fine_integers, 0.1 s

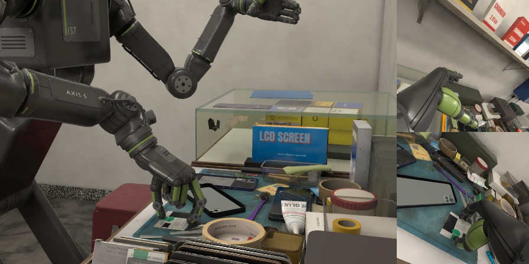R 411 -211 20, 1 0 -100, 100 1 1, 44, tips 15 16 124, 24 74 125, 7 77 125, -10 42 58, -22 42 52. L 519 241 418, 22 -92 -32, -97 -21 -8, 96, tips 15 12 123, 21 -106 124, 4 -106 125, -13 -107 122, -28 -104 102. Base. Camera 690 -953 349, -29 93 -21, 95 30 -1
41085,-21080,2034,22116,22247,78,4436,1547,1611,12427,2350,7421,12520,657,7672,12539,-1037,4225,5753,-2205,4152,5199,51937,24103,41761,16103,-13758,12280,9600,1503,1196,12309,2112,-10563,12425,396,-10617,12530,-1256,-10692,12153,-2815,-10438,10221,0,0,0

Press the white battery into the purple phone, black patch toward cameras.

41041,-21018,2082,22090,22292,49,2947,1633,3713,12027,2226,6326,12317,616,6525,12242,-1049,4240,5748,-2167,4141,5239,51925,24086,41767,16094,-13759,12294,9600,1501,1195,12310,2112,-10562,12425,396,-10615,12531,-1257,-10692,12153,-2815,-10438,10222,4,2,-1
